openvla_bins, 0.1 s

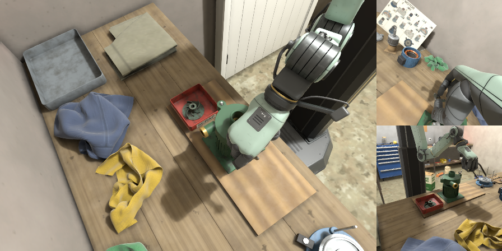R 149 73 585, 8 47 88, -79 57 -24, 3, tips 22 38 130, 25 67 131, 8 52 82, -14 50 73. Camera 756, -8 -47 -88

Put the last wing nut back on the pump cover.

122 111 129 127 125 124 0 128 128 128 128 128 128 128 128 128 128 128 128
